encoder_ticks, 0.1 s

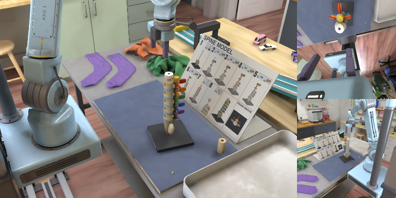R joints -38 13 -62 112 -7 73 131, 436 -103 407, 0 0 -100, -3 -100 0, 72. Torso joints 574. Base. Camera -48 -874 871, 39 72 -58, 87 -49 -2
1618,2198,1341,3322,1966,2884,3542,72,574,0,0,2048

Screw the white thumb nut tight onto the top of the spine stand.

1615,2195,1339,3321,1960,2889,3543,72,574,0,0,2048
